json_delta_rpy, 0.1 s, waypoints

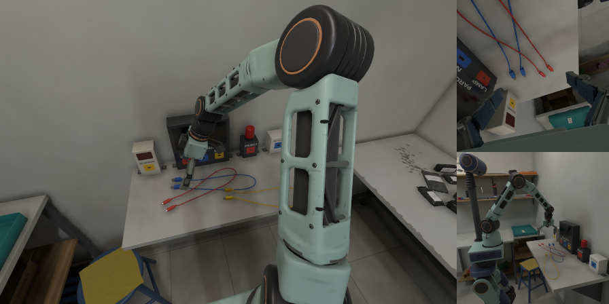R 511 155 135, 5 39 -92, -99 13 0, 138. Base. Camera 1 115 681, 72 -18 -67, -24 -97 0

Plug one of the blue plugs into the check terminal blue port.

{"arm": {"position": {"x": 1.1, "y": 0.2, "z": -1.5}, "rotation": {"roll": -0.6, "pitch": 0.1, "yaw": -0.1}}, "base": {"forward": 0.4, "left": 0.5, "turn_left": 0.0}}
